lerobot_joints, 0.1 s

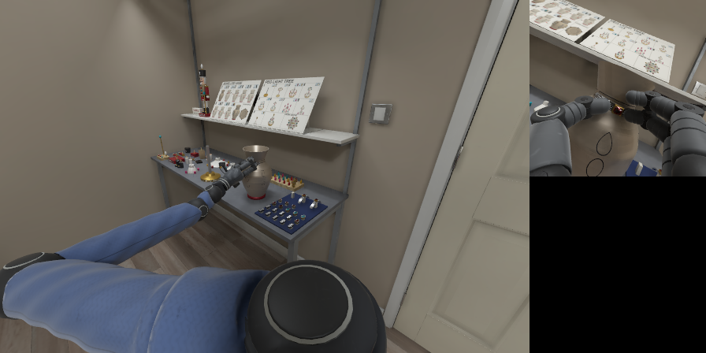R joints 79 -4 99 110 -22 2 -9, 451 -981 966, -24 -93 27, -87 33 37, 21, tips 0 -23 158, 15 21 160, -15 21 160. Torso joints 432. Base. Head -72 22. Camera 84 -93 1285, 28 -88 -38, -95 -31 0
{"j1.pos": 79.0, "j2.pos": -4.1, "j3.pos": 99.2, "j4.pos": 110.0, "j5.pos": -21.6, "j6.pos": 2.3, "j7.pos": -8.8, "grip.pos": 14, "thumb_x.pos": 0.0, "thumb_y.pos": -22.7, "thumb_z.pos": 158.2, "index_x.pos": 15.2, "index_y.pos": 20.6, "index_z.pos": 160.2, "middle_x.pos": -15.2, "middle_y.pos": 20.7, "middle_z.pos": 160.0, "t1.pos": 432.1, "forward.pos": 0.0, "left.pos": 0.0, "turn_left.pos": 0.0, "pan.pos": -72.2, "tilt.pos": 22.3}

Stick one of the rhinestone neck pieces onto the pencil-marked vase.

{"j1.pos": 79.1, "j2.pos": -3.9, "j3.pos": 99.1, "j4.pos": 110.1, "j5.pos": -21.5, "j6.pos": 2.0, "j7.pos": -8.8, "grip.pos": 14, "thumb_x.pos": 0.0, "thumb_y.pos": -22.8, "thumb_z.pos": 158.1, "index_x.pos": 15.2, "index_y.pos": 20.0, "index_z.pos": 159.6, "middle_x.pos": -15.2, "middle_y.pos": 20.5, "middle_z.pos": 160.7, "t1.pos": 432.2, "forward.pos": 0.0, "left.pos": 0.1, "turn_left.pos": 0.0, "pan.pos": -72.1, "tilt.pos": 22.4}
